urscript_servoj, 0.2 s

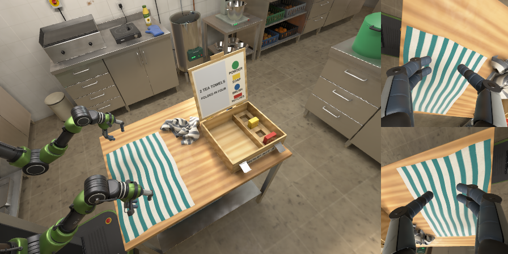R joints -1 6 119 -10 -80 -167, 551 -232 161, 9 0 -100, -97 24 -9, 44, tips 0 -30 145, 12 31 146, -12 31 146. L joints -4 8 116 -11 -80 -166, 566 207 161, 8 0 -100, 98 20 8, 50, tips 0 34 145, 12 -33 147, -12 -33 146. Torso joints 692. Base. Camera 664 -613 952, 26 59 -76, 85 -51 -11
servoj([-0.0161, 0.1046, 2.0684, -0.1703, -1.4020, -2.9115]) # right
rq_move(166) # right
set_thumb([0.000, -0.030, 0.145]) # right
set_index([0.012, 0.031, 0.146]) # right
set_middle([-0.012, 0.031, 0.146]) # right
servoj([-0.0746, 0.1452, 2.0181, -0.1887, -1.4002, -2.8998]) # left
rq_move(154) # left
set_thumb([0.000, 0.034, 0.145]) # left
set_index([0.012, -0.033, 0.147]) # left
set_middle([-0.012, -0.033, 0.146]) # left
set_torso([0.692])
set_base([0.000, 0.000, 0.0000])

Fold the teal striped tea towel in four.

servoj([0.0322, 0.1196, 1.9128, -0.1723, -1.3174, -2.9021]) # right
rq_move(153) # right
set_thumb([0.000, -0.034, 0.145]) # right
set_index([0.012, 0.033, 0.146]) # right
set_middle([-0.012, 0.033, 0.146]) # right
servoj([-0.0754, 0.1986, 1.8088, -0.1886, -1.3021, -2.8765]) # left
rq_move(153) # left
set_thumb([0.000, 0.035, 0.145]) # left
set_base([0.000, 0.000, 0.0003])
